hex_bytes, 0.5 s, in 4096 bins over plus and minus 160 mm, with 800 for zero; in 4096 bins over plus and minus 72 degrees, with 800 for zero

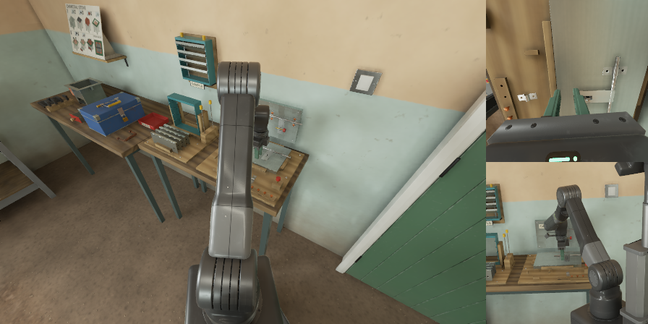R 76 635 746, 0 100 1, 48 -1 88, 24. Base. Camera 698, 0 68 74, 100 0 0

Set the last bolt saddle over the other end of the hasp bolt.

6C833283E8017FD7C8C80800800800
